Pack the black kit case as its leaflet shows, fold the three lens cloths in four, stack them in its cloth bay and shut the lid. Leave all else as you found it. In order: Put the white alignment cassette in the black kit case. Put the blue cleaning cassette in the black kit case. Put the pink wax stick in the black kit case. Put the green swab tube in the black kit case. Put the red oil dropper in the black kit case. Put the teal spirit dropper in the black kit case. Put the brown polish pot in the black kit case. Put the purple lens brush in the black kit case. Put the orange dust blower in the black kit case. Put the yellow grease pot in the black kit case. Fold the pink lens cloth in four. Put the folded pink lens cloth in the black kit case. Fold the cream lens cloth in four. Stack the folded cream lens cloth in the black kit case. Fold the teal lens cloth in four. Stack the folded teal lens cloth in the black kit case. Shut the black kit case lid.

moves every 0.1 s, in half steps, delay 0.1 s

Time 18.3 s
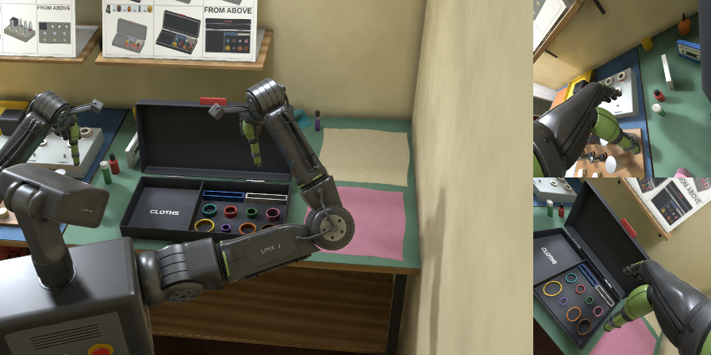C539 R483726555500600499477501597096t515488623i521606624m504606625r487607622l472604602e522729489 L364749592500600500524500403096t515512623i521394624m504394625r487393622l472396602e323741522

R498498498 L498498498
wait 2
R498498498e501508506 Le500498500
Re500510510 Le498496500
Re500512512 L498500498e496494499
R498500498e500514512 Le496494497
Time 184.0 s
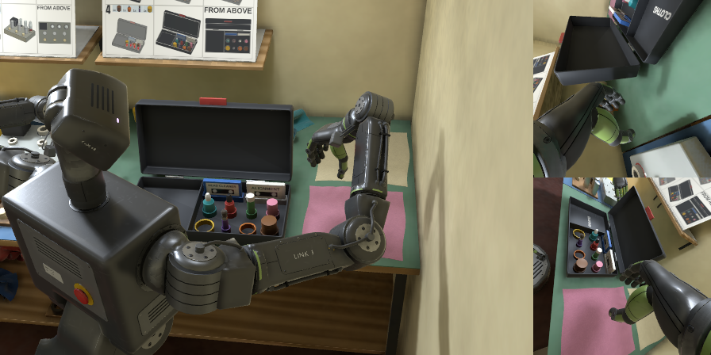C539 R526735544500600500426500567059t515510624i521584625m504584625r488585622l472587609e533716464 L380756610502582557400500504054t515488624i521418625m504418626r487418622l472415609e306693534

hold
L503500505502502500500
L508502513502504500500
L515508531504510499500
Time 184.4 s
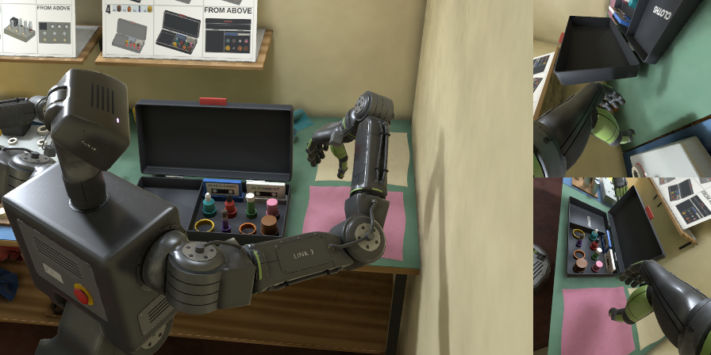C539 R526735544500600500426501567059t515510624i521584625m504584625r488585622l472587609e533716464 L380757610503582557400500505054t515488624i521418625m504418626r487418622l472415609e306693534

L523514544506514499500t500501500
L530518555508516499500
L533520562510518500500
L532520566511520498500
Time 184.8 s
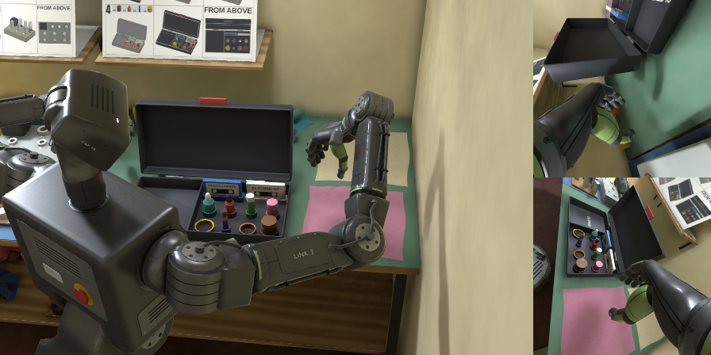C539 R526735545500600500426501567059t515510624i521584625m504584625r488585622l472587609e533716464 L385760620509580560401500514055t515488624i521418625m504418626r487418622l472415609e311698542

L534520564511520498500
L541518559508518499500
L548516552506514499500
L558514546504510501500
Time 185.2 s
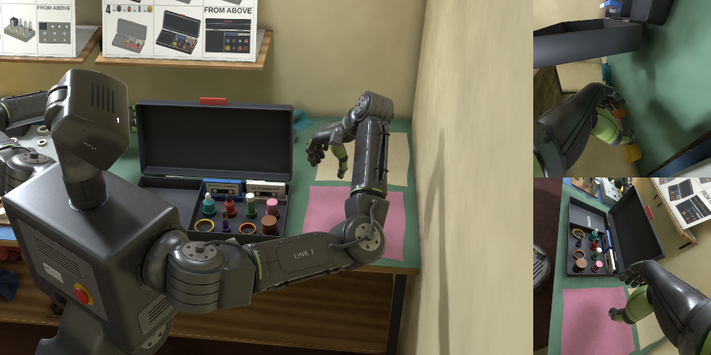C539 R526735545500600500426501567059t515510624i521584625m504584625r488585622l472587609e533716464 L393765634519576563404501528055t515488624i521418625m504418626r487418622l472415609e322704554

L564512541504506501500
L569508537502504500500e568518543
L567510535
L563508534502498500500
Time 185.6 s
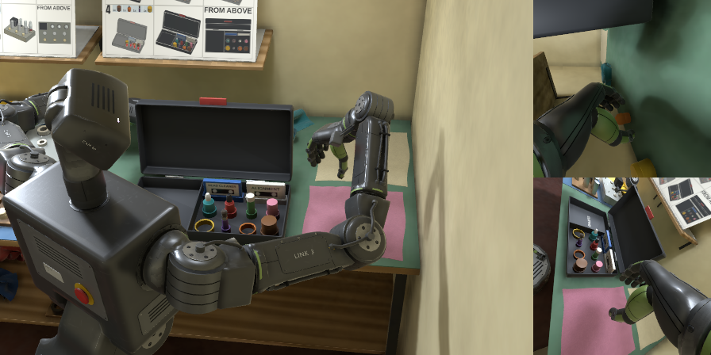C539 R526735545500600500426501567059t515510624i521584625m504584625r488585622l472587609e533716464 L407768644522575563406500533055t515488624i521418625m504418626r487418622l472415609e336710564

L557510533502494500500
L546508530502488500500
L535508524500484500500
L520504515500486500500
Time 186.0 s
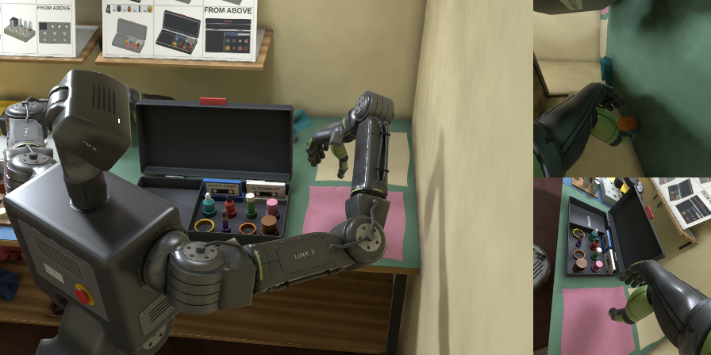C539 R526735545500600500426501567059t515510624i521584625m504584625r488585622l472587609e533716464 L419771652520574564404500529055t515488624i521418625m504418626r487418622l472415609e349713569

L511500510502490500500
hold
L502498498
hold
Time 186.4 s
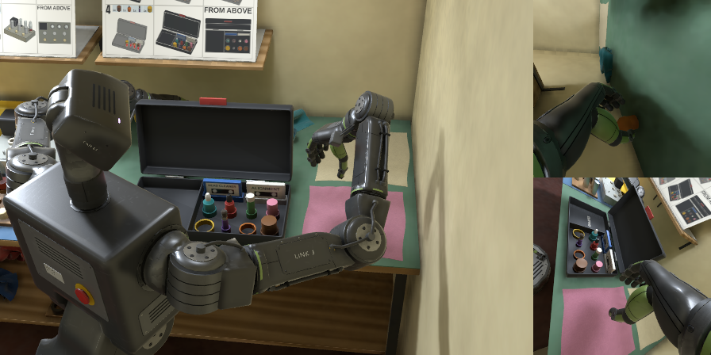C539 R526735545500600500426501567059t515510624i521584625m504584625r488585622l472587609e533716464 L422772655515574565402500522055t515488624i521418625m504418626r487418622l472415609e353714571

hold
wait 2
L501496494
hold
hold
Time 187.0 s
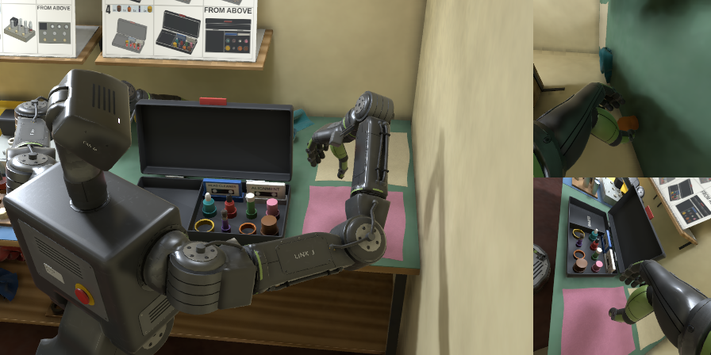C539 R526735545500600500426501567059t515510624i521584625m504584625r488585622l472587609e533716464 L422772655515574565402500522055t515488624i521418625m504418626r487418622l472415609e353714570

hold
L502498500500498500500
L503498505500496500500
L504500511500494500500
L505502519500490498500
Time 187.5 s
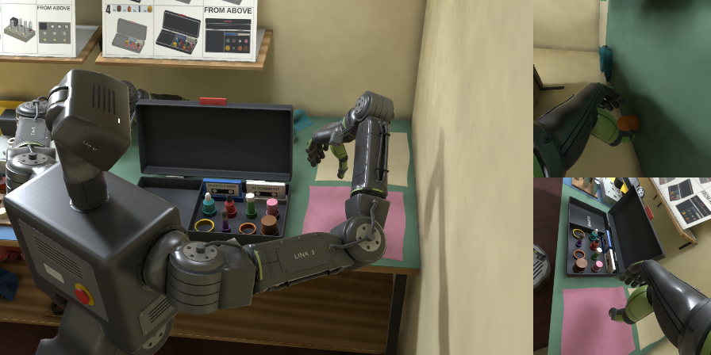C539 R526735545500600500426501567059t515510624i521584625m504584625r488585622l472587609e533716464 L422772656513574566402500520055t515488624i521418625m504418626r487418622l472415609e353714571

L506504523500486498500
L506504527500484500500
L508502526500486500500
L507502521500488500500
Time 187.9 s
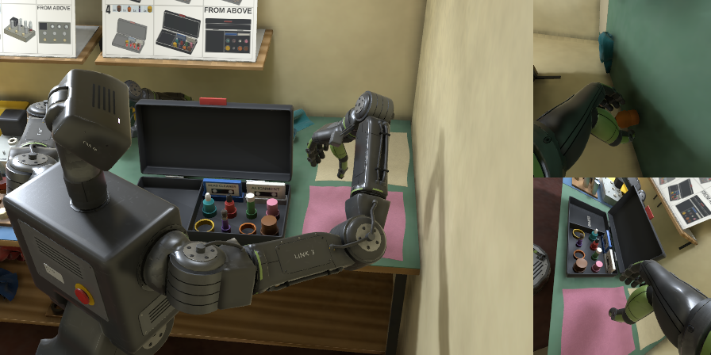C539 R526735545500600500426501567059t515510624i521584625m504584625r488585622l472587609e533716464 L423774662507574566401501510055t515488624i521418625m504418626r487418622l472415609e359715572

L504500515502492500500
L501498508502496500500
L502498500500498500500
hold
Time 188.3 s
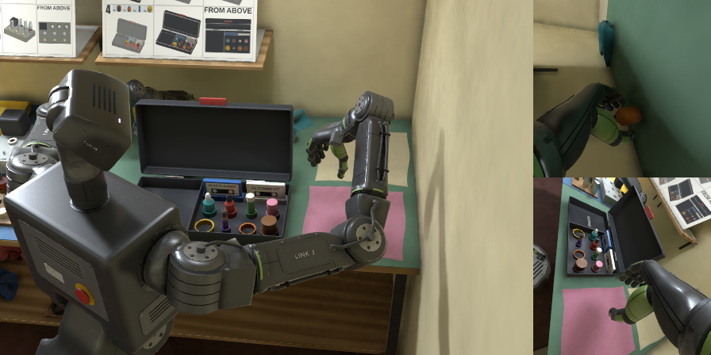C539 R526735545500600500426500567059t515510624i521584625m504584625r488585622l472587609e533716464 L424774665504574567400501505055t515488624i521418625m504418626r487418622l472415609e364716573

hold
hold
Lt500488500i500512500m500512500r500512500l500512500
hold
Lt500488500i500512500m500513500r500512500l500511500
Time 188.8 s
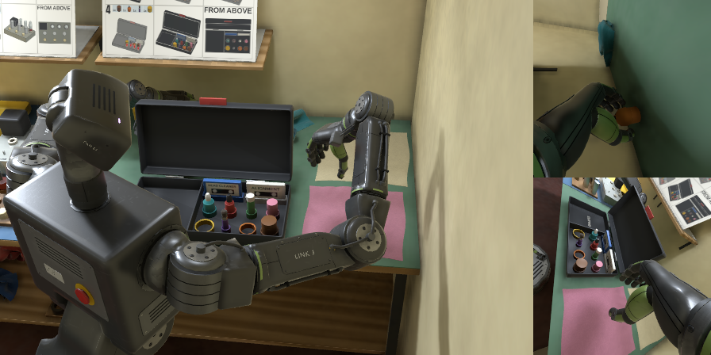C539 R526735545500600500426501567059t515510624i521584625m504584625r488585622l472587609e533716464 L424774665504574567400501505044t515483624i521424626m504424626r487423622l472422610e365716573

Lt500497500
Lt500501500i500502500m500500499r500506500l500506500
Lt500495499i499504499m500500499
Lt501488497i499506498m501501499
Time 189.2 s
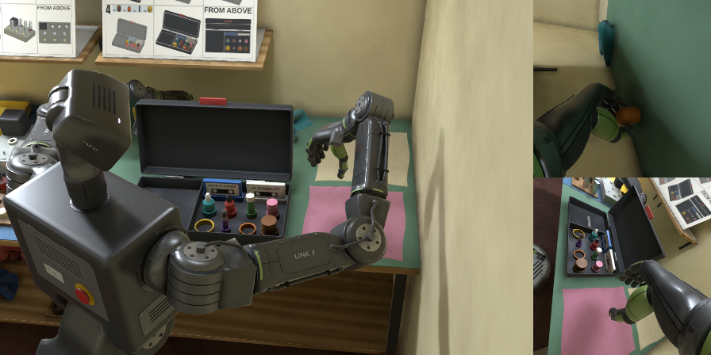C539 R526735545500600500426501567059t515510624i521584625m504584625r488585622l472587609e533716464 L424774665504574567400501505033t515479624i521430626m504432625r487433622l472431609e365716573

Lt501486497
Lt501486497i500509498m500504499r500502500l500503500
Lt501488498i500510498
Lt501489498i500511498m500505499r500502500
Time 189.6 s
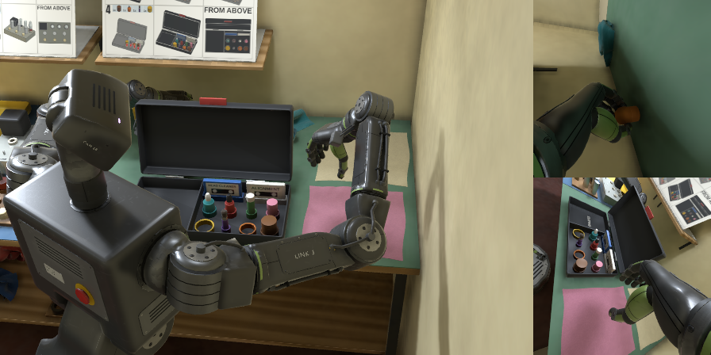C539 R526735545500600500426500567059t515510624i521584625m504584625r488585622l472587609e533716464 L424774665504574567400501505029t515475624i521430625m504432625r487436622l472434609e365716573

hold
Lr500501500
hold
hold
L499492496
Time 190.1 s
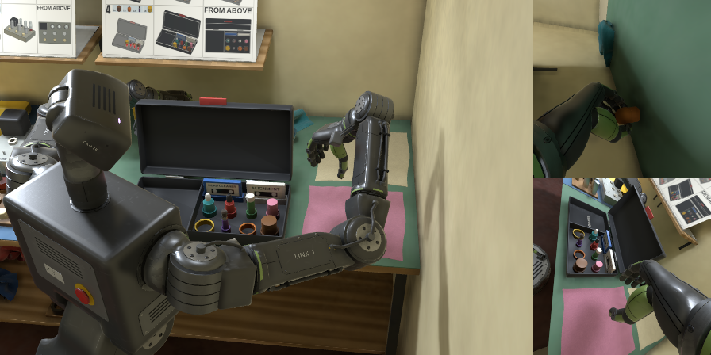C539 R526735545500600500426500567059t515510624i521584625m504584625r488585622l472587609e533716464 L424774665504574567400501505028t515475624i521432625m504434625r487438622l472436609e365716573

L495486491
L487480482e474476500
L476478472502502502500
L460478457
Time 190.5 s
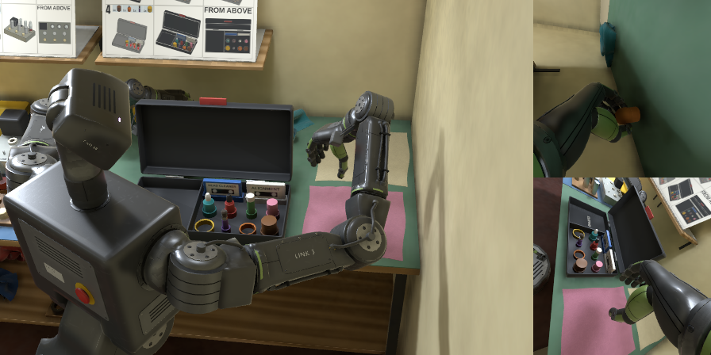C539 R526735545500600500426500567059t515510624i521584625m504584625r488585622l472587609e533716464 L422772663504574567400500505028t515475624i521432625m504434625r487438622l472436609e361714573

L450480445500504500500
L441480440500506500500i499508498
L439484436500506500500
L440482434500508500500
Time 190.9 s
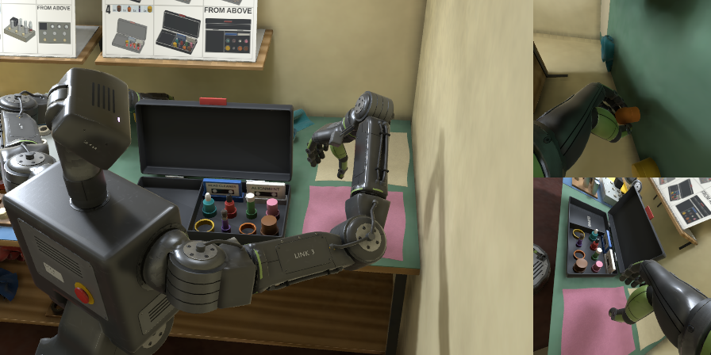C539 R526735544500600500426500567059t515510624i521584625m504584625r488585622l472587609e533716464 L411769652505574567400500508028t515475624i521432625m504434625r487438622l472436609e344708568

L442480434498510500500
L442476434498512500500
L442474434500514500500
L444472432500516500500
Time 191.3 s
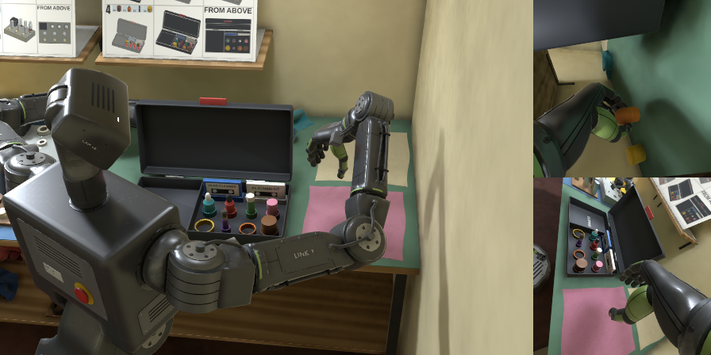C539 R526735545500600500426500567059t515510624i521584625m504584625r488585622l472587609e533716464 L398765638511574566401500516028t515475624i521432625m504434625r487438622l472436609e327704558

L448472431500516500500
L455470428500516500500
L461468425500516500500e454484444
L470468422498514500500e456488442
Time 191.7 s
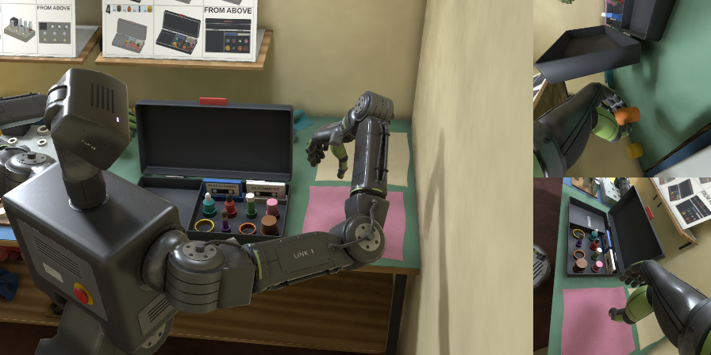C539 R526735545500600500426500567059t515510624i521584625m504584625r488585622l472587609e533716464 L388759623518574565404500527028t515475624i521432625m504434625r487438622l472436609e314700546

L478468420498514500500e460492443
L487468417500514500500
L495472416500514500500
L506478414500512500500
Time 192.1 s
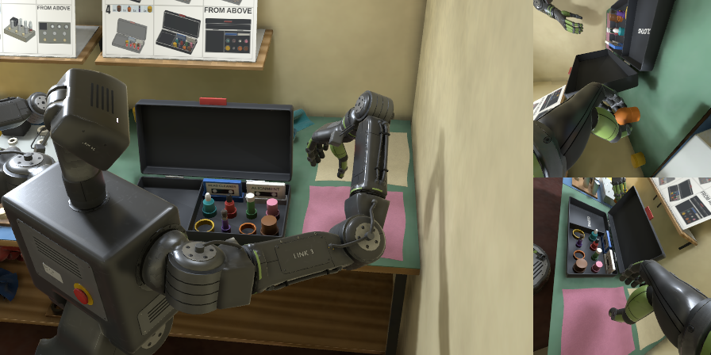C539 R526735545500600500426500567059t515510624i521584625m504584625r488585622l472587609e533716464 L384753606525574563407500537028t515475624i521432625m504434625r487438622l472436609e305697532

L515480415498512500500
L527484421498510500500
L539486433
L555490448500500500500
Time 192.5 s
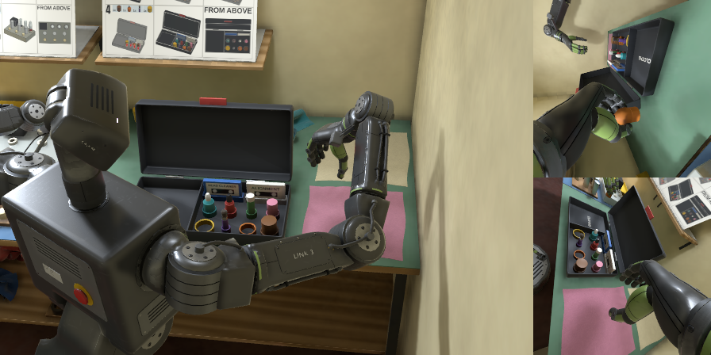C539 R526735544500600500426500567059t515510624i521584625m504584625r488585622l472587609e533716464 L388750589529574560410500544028t515475624i521432625m504434625r487438622l472436609e301695523

L569494460500496502500
L576496469500494500500
L577498476500492498500
L577498476498490500500
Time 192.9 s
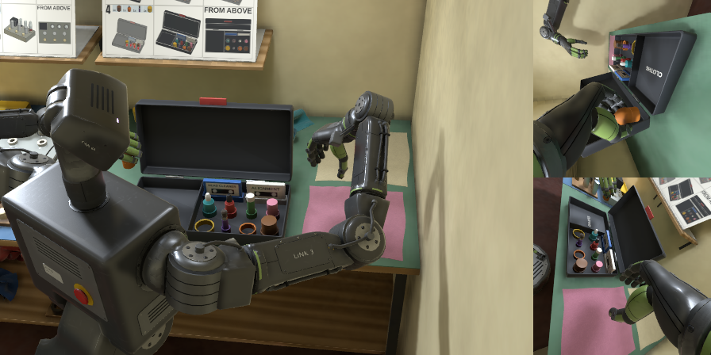C539 R526735545500600500426501567059t515510624i521584625m504584625r488585622l472587609e533716464 L402749581527574561409499541028t515475624i521432625m504434625r487438622l472436609e304691528

L579496476498490500500
L578496478500488500500
L578496478502484500500
L576498478500480500500
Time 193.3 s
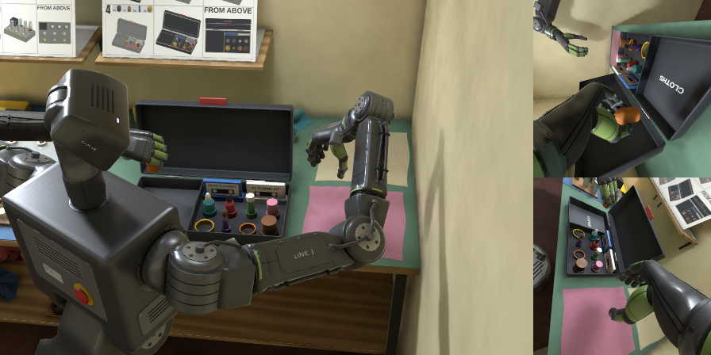C539 R526735545500600500426501567059t515510624i521584625m504584625r488585622l472587609e533716464 L419749577521575563406499533028t515475624i521432625m504434625r487438622l472436609e312697543

L571496477500476498500
L563496474500472498500
L559496473502468500500
L557498475502468500500
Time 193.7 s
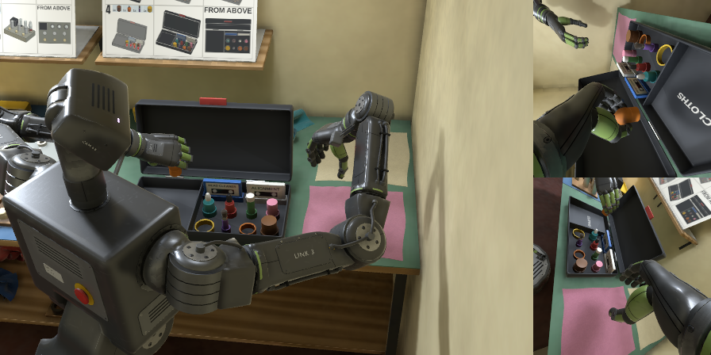C539 R526735545500600500426501567059t515510624i521584625m504584625r488585622l472587609e533716464 L433749572510575566401500515028t515475624i521432625m504434625r487438622l472436609e328708559

L557498475500468500500
L555498474500466500500e637540540
L555498474502466500500e639532530
L556498477502468502500
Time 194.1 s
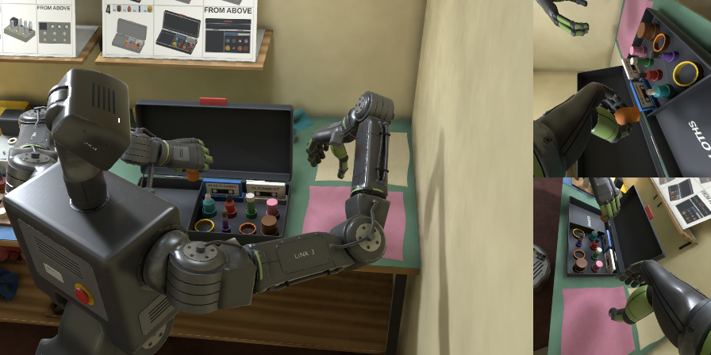C539 R526735545500600500426501567059t515510624i521584625m504584625r488585622l472587609e533716464 L445749567494575566400500490028t515475624i521432625m504434625r487438622l472436609e355718570

L556498477500468502500
L553498474500468500500
L547500473502468500500
L543502470500470500500e603484486
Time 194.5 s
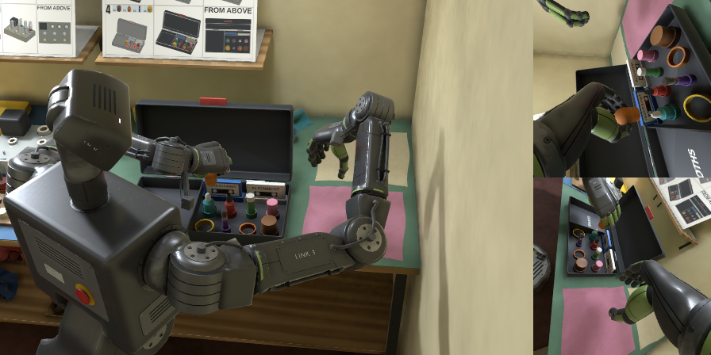C539 R526735544500600500426500567059t515510624i521584625m504584625r488585622l472587609e533716464 L456749562478575563406500467028t515475624i521432625m504434625r487438622l472436609e383724571

L537504471500470500500e598418497
L528506474500468500500e591378498
L524506477500466500500e585390485
L524506475500466500500e582418470
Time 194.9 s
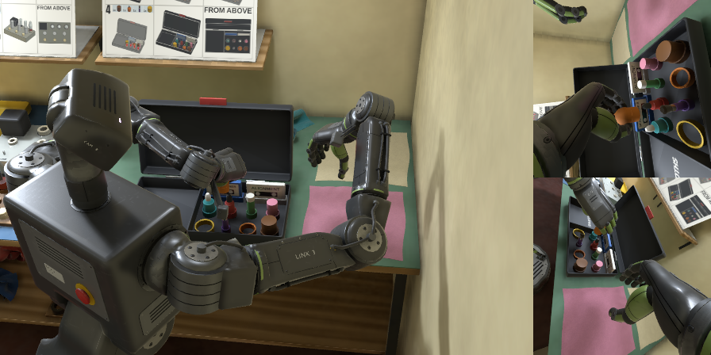C539 R526735544500600500426500567059t515510624i521584625m504584625r488585622l472587609e533716464 L463750556464574556416500446028t515475624i521432625m504434625r487438622l472436609e404711569

Re497500504 L524506474500466500500e575440461
L524506474500468500500e567454460
L524508475500468500500e561466457
L524508475500468498500e556474456
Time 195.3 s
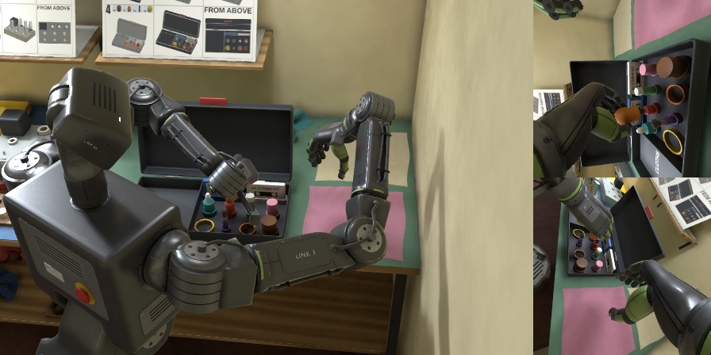C539 R526735544500600500426500567059t515510624i521584625m504584625r488585622l472587609e533716464 L469752551451574546432500427028t515475624i521432625m504434625r487438622l472436609e420696562

L524508474500468498500e554482452
L524506475500470498500e548488455
L522510477498472500500e541494458
L517514480498476500500e534506465
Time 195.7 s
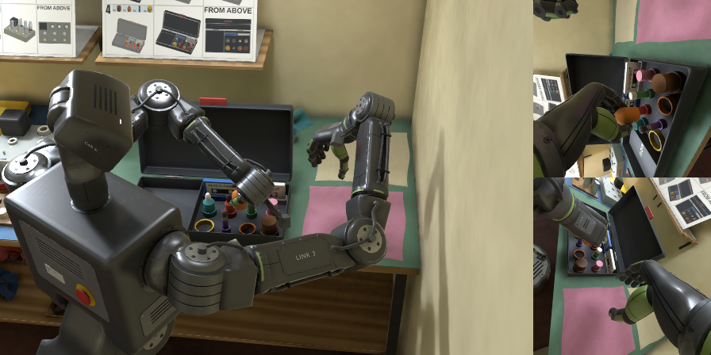C539 R526735544500600500426500567059t515510624i521584625m504584625r488585622l472587609e533716464 L474754545442574533451501413028t515475624i521432625m504434625r487438622l472436609e432692552

L512524486500484500500e527516472
L506530491500490500500e519526481
L501530492e509530491
L501526496e505530497
